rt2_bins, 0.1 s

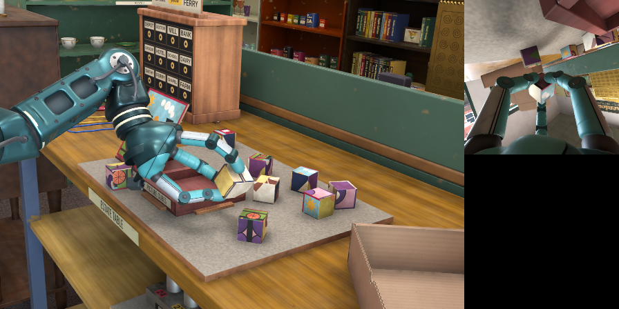R 416 46 86, 84 -30 -45, 54 51 66, 32, tips 0 -14 152, 12 7 152, -39 22 153. Base. Camera 241 -718 406, 23 92 -33, 97 -22 4

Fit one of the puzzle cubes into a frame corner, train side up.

0 129 128 128 143 121 111 206 128 128 128 128 128 128 128 128 128 128 128 128
